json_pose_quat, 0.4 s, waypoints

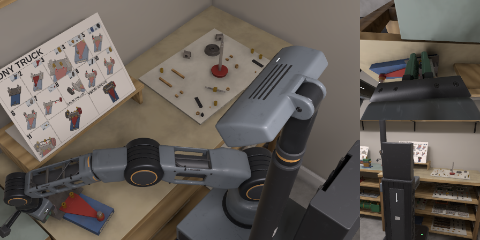R 503 429 49, 5 -14 -99, 97 26 1, 11. Base. Camera -205 616 1186, 43 -49 -76, -75 -66 0
{"arm": {"position": [0.503, 0.429, 0.049], "rotation": [0.063, 0.608, 0.790, -0.043], "gripper": 0.011}, "base": [0.000, 0.000, 0.000]}

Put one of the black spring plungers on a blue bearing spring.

{"arm": {"position": [0.503, 0.429, 0.048], "rotation": [0.062, 0.608, 0.790, -0.042], "gripper": 0.026}}
